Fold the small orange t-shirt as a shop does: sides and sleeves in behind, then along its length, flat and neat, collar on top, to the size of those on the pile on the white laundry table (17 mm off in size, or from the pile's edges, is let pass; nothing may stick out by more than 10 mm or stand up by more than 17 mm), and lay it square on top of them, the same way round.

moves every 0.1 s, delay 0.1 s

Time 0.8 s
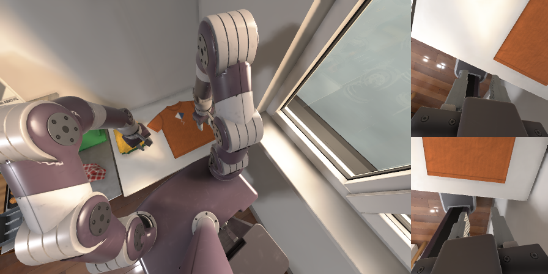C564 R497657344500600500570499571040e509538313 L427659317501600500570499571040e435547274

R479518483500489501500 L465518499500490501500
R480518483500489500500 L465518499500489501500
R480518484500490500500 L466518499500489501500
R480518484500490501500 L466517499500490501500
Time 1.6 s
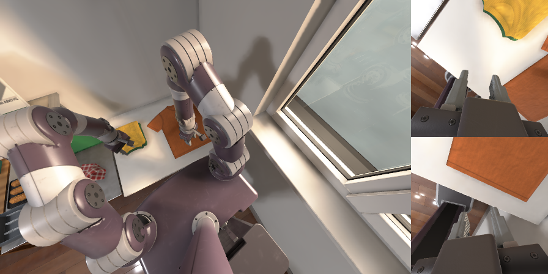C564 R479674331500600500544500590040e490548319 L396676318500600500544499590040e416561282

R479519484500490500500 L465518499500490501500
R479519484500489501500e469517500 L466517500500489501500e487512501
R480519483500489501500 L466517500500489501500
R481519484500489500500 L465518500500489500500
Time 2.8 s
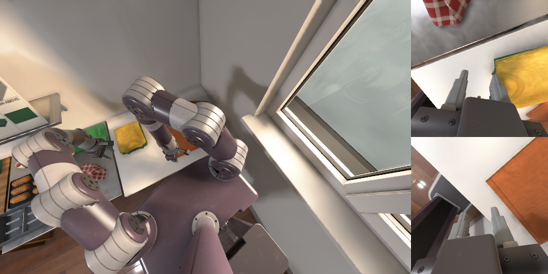C564 R456696314500600500506500600040e463569311 L359697319501600500506500600040e393589283

hold
hold
hold
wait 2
R502499499 L501498500
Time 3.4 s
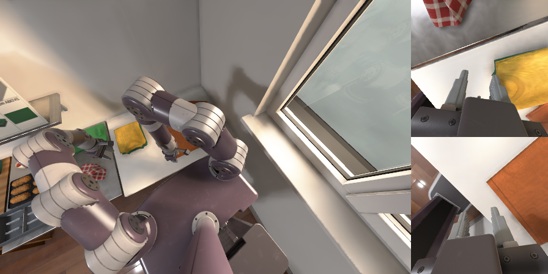C564 R456696314500600500505500600040e462570311 L359697319500600500506500600040e392590283

L502497500
hold
L501499499
hold
B500500499
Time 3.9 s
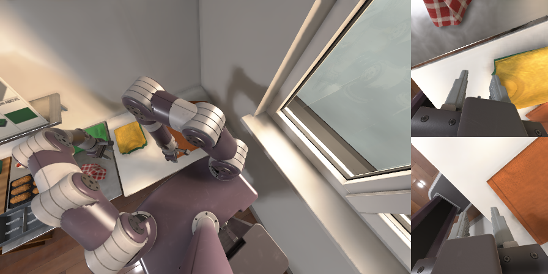C564 R456696314500600500505500600040e462570311 L359696319500600500506500600040e392589283

B502501495
B505502486
B508504476
B510505467
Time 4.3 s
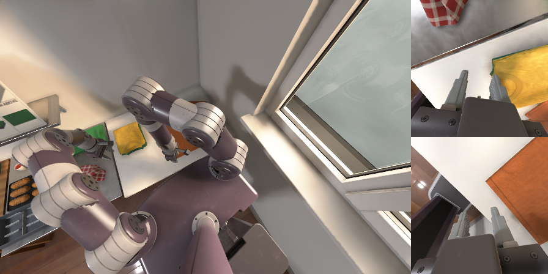C564 R456696314500600500505500600040e462570312 L359696320500600500506500600040e392589284

B513506460
B516507451
B518508444
B521509437
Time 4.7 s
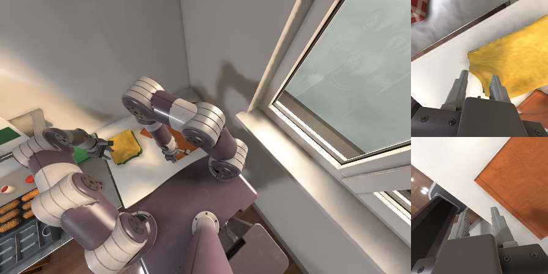C564 R456696314500600500505500600040e462570311 L359696319500600500506500600040e392589284

B523509432
B524510427
B525510425
R502499500 B526511422
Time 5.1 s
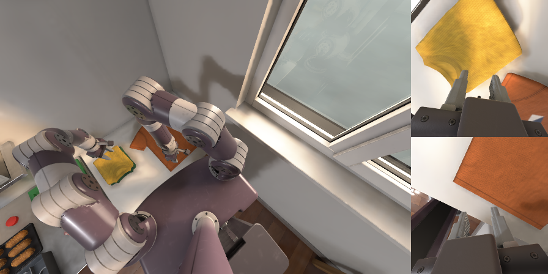C564 R456696314500600500505500600040e463570311 L359697319500600500506500600040e392589284

B526511421
B526511420
B526511420
B525510424
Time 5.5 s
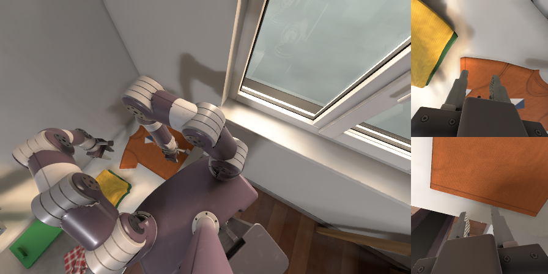C564 R456696314500600500505500600040e463570311 L359696319500600500506500600040e392589284

B525510426
B523510431
B521509436
B519508440
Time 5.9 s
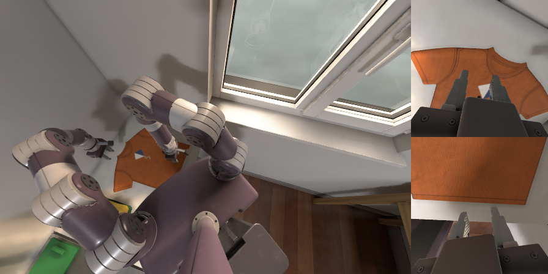C564 R456696314500600500505500600040e463570311 L359697319500600500506500600040e393589283

B517507448
B514506457
B512505464
B509504472
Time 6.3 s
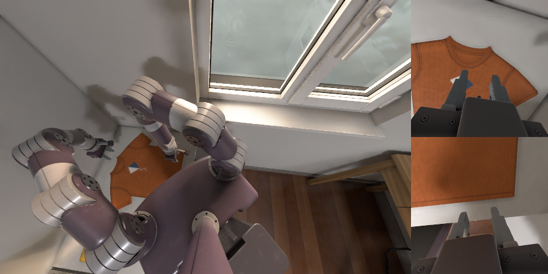C564 R456696314500600500505500600040e463569311 L359697319500600500506500600040e393589283

B506503482
B502502492
hold
hold
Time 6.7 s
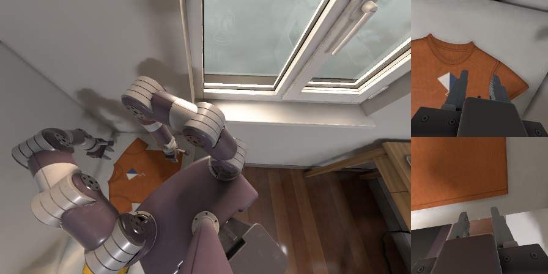C564 R456696314500600500505500600040e463569310 L359697319500600500506500600040e393589283

hold
hold
R501503501 L501503501
R501508500 L501507500
